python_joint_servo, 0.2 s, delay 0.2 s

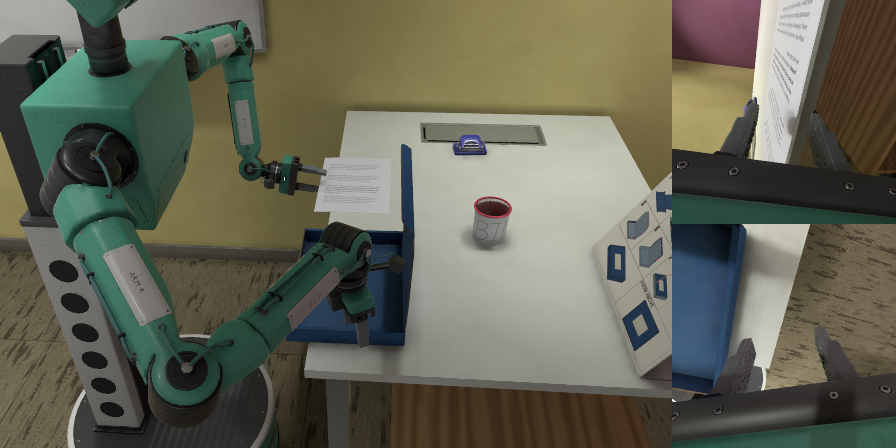R joints 56 49 -67 113 64 -92 33, 537 -233 122, 9 0 -100, 43 -90 4, 60. L joints 41 79 -119 108 -75 -73 61, 391 482 6, 99 -1 -17, -17 0 -99, 50. Torso joints 623. Base. Camera 590 -1125 1030, -8 80 -59, 100 8 -2
right.servo_j([0.981, 0.848, -1.166, 1.965, 1.117, -1.612, 0.572])
right.gripper.move(0.060)
left.servo_j([0.716, 1.374, -2.078, 1.885, -1.311, -1.269, 1.059])
left.gripper.move(0.050)
torso.move(0.623)
base.move(0.000, 0.000, 0.000)

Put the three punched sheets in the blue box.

left.servo_j([0.715, 1.374, -2.076, 1.885, -1.311, -1.269, 1.062])
left.gripper.move(0.000)
